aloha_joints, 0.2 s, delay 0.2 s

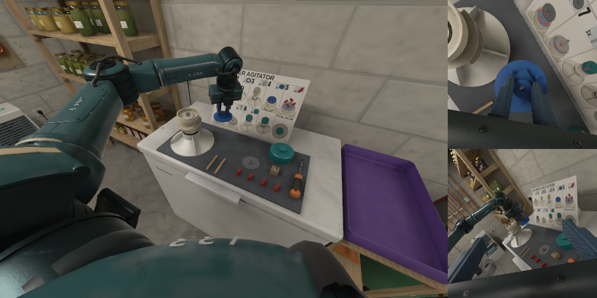R joints 132 98 -120 128 -25 32 -39, 402 -224 1223, 50 86 -7, 80 -49 -36, 110. L joints 95 42 -93 80 -106 89 83, 592 306 1031, 24 23 -94, 72 -70 1, 25. Torso joints 423. Camera 102 39 1355, 63 34 -70, 47 -88 0
[1.658, 0.738, -1.616, 1.390, -1.845, 1.550, 1.453, 0.23, 2.299, 1.716, -2.100, 2.230, -0.441, 0.567, -0.686, 1.00, 0.423]

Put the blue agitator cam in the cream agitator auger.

[1.703, 0.952, -1.588, 1.510, -1.828, 1.583, 1.334, 0.14, 2.299, 1.715, -2.100, 2.230, -0.441, 0.567, -0.686, 1.00, 0.424]
